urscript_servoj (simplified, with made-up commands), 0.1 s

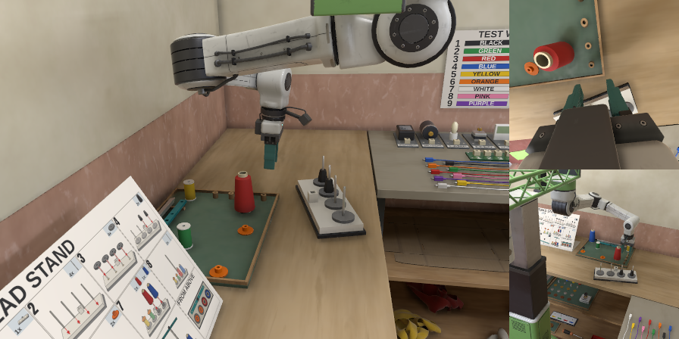R joints 3 82 105 97 -76 -77 -105, 617 -360 128, 8 0 -100, 2 -100 0, 45. Torso joints 559. Base. Camera 426 712 548, 20 -90 -38, -98 -20 -4
servoj([0.0561, 1.4370, 1.8317, 1.6953, -1.3192, -1.3519, -1.8329])
rq_move(132)
set_torso([0.559])
set_base([0.000, 0.000, 0.0000])

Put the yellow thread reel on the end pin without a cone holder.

servoj([0.0172, 1.4639, 1.8220, 1.6022, -1.3365, -1.3384, -1.6998])
set_base([0.000, 0.000, 0.0002])
